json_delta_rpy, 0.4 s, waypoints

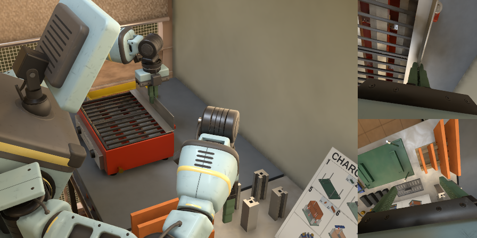R 477 -318 242, 0 0 -100, 0 100 0, 110. L 546 333 157, 2 0 -100, 100 9 2, 3. Base. Camera 107 -1007 943, 32 79 -53, 93 -37 0

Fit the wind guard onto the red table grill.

{"right": {"position": {"x": 0.1, "y": 0.0, "z": 0.0}}, "left": {"position": {"x": 0.0, "y": 0.0, "z": -2.0}, "grip": 0.30}, "base": {"forward": -0.1, "left": 0.0, "turn_left": 0.0}}
